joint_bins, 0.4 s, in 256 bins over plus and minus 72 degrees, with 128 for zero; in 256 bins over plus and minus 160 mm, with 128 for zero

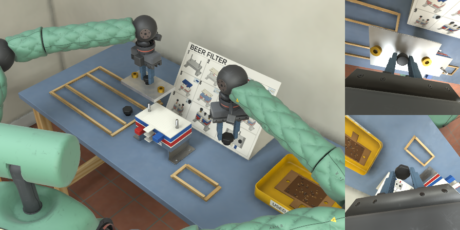R joints 117 69 -95 124 -70 101 -150, 583 -346 213, 0 0 -100, -45 89 0, 40. L joints 110 26 -95 90 107 -93 39, 807 10 208, 0 0 -100, -42 -91 -1, 29. Torso joints 464. Camera -460 -528 1145, 73 26 -63, 32 -95 -1

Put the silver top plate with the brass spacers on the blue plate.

128 128 128 128 128 128 128 65 131 122 131 138 132 130 144 43 127
